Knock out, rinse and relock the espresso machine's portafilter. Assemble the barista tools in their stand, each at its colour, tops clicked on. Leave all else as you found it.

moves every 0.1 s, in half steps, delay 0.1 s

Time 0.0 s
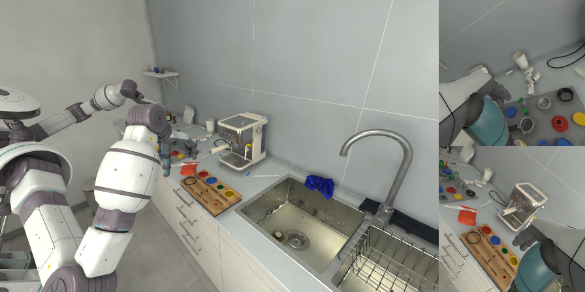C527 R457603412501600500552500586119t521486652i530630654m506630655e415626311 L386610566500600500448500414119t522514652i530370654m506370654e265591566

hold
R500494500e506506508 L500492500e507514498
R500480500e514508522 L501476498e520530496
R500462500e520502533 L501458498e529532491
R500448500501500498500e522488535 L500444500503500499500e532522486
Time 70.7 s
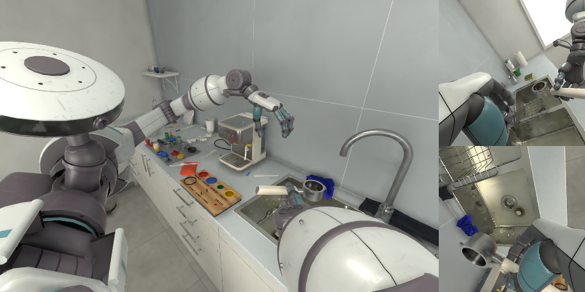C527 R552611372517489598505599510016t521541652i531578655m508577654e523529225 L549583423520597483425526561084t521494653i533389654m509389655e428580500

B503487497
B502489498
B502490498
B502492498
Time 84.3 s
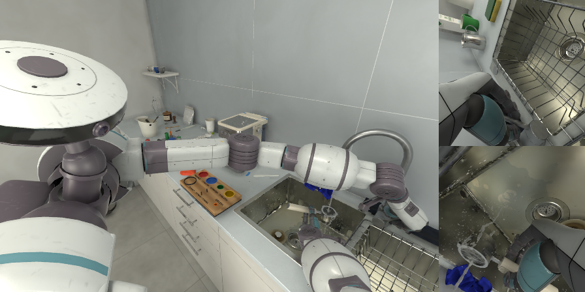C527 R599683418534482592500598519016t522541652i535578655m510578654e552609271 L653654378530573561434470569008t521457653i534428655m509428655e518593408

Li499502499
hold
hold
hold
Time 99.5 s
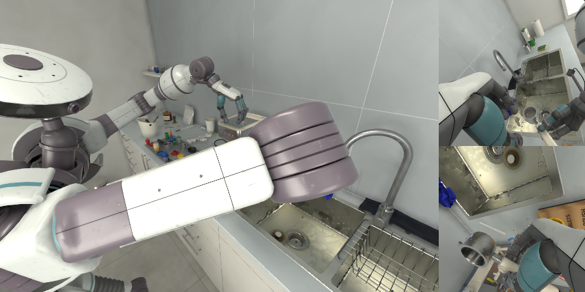C527 R520628445530482594507598517016t523542652i534578655m509578654e526540307 L509578456508600497406509534036t521471653i534414654m509414655e392571516

B477540526
B478540526
B478539526
B479537525
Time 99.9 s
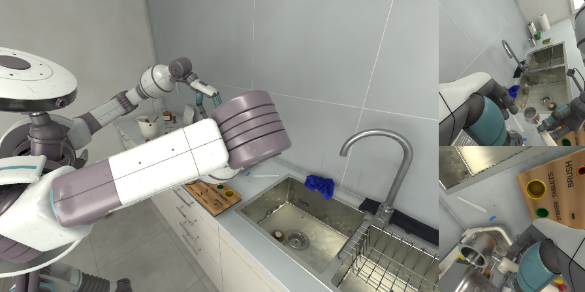C527 R496628466523482596505598517016t523542652i534578655m509578654e513540329 L484578476508600498404509527036t521471653i534414654m509414655e363571527

B480535523
B482533522
B483530520
B485527518
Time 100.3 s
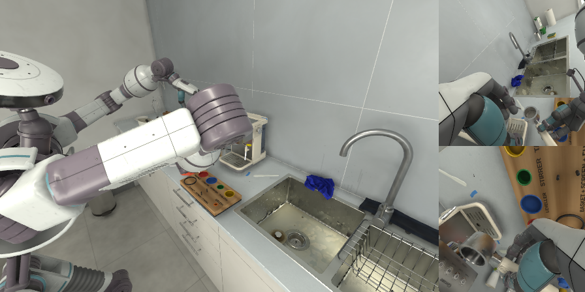C527 R474628482517482597504598518016t523542652i534578655m509578654e499540347 L461578492508600498403509521036t521471653i534414654m509414655e337571535

B487524516
B489520513
B491516511
B493512508
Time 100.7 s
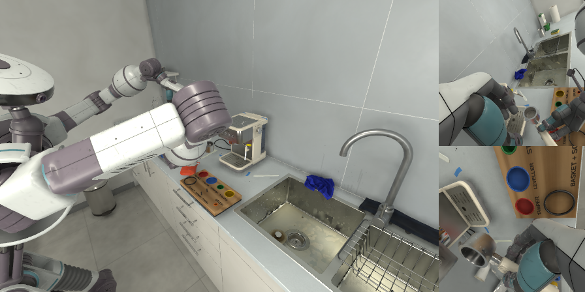C527 R459628493513482598504598518016t523542652i534578655m509578654e489540359 L446578501509600498402509517036t521471653i534414654m509414655e319571539

R503500497 B495509506
hold
hold
hold
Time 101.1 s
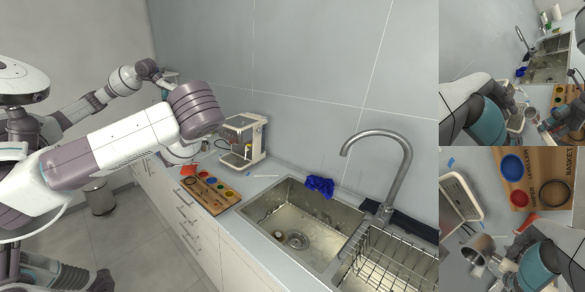C527 R454628495512482598503598518016t523542652i534578655m509578654e485540364 L441578504509600499402509515036t521471653i534414654m509414655e311571540

hold
hold
hold
R537520496496498499500e519536464 L516526520497508490500e501500498
